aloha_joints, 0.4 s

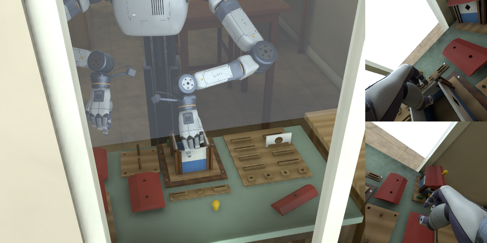R joints 68 38 -87 111 34 -77 78, 548 -108 200, 0 0 -100, 100 0 0, 11, tips 15 28 125, 15 65 125, 6 43 74, -10 40 66, -21 39 59. L joints 42 37 -67 104 16 -80 69, 547 163 113, 0 8 -100, -99 -13 -1, 17, tips 16 -24 124, 16 -68 125, 6 -43 74, -10 -40 66, -21 -39 60. Torso joints 831. Base. Camera 1729 257 1066, -81 -8 -57, -6 100 -4
[0.729, 0.647, -1.161, 1.821, 0.276, -1.389, 1.196, 0.17, 0.016, -0.024, 0.124, 0.016, -0.068, 0.125, 0.006, -0.043, 0.074, -0.010, -0.040, 0.066, -0.021, -0.039, 0.060, 1.190, 0.671, -1.511, 1.935, 0.600, -1.341, 1.361, 0.12, 0.015, 0.028, 0.125, 0.015, 0.065, 0.125, 0.006, 0.043, 0.074, -0.010, 0.040, 0.066, -0.021, 0.039, 0.059, 0.831, 0.000, 0.000, 0.000]

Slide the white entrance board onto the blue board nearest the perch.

[0.736, 0.650, -1.155, 1.834, 0.285, -1.403, 1.192, 0.17, 0.015, -0.024, 0.125, 0.015, -0.068, 0.125, 0.006, -0.043, 0.074, -0.010, -0.040, 0.066, -0.021, -0.039, 0.060, 1.190, 0.672, -1.511, 1.935, 0.600, -1.341, 1.361, 0.11, 0.015, 0.028, 0.125, 0.015, 0.065, 0.125, 0.006, 0.043, 0.073, -0.010, 0.040, 0.066, -0.021, 0.039, 0.059, 0.831, 0.000, 0.000, 0.000]
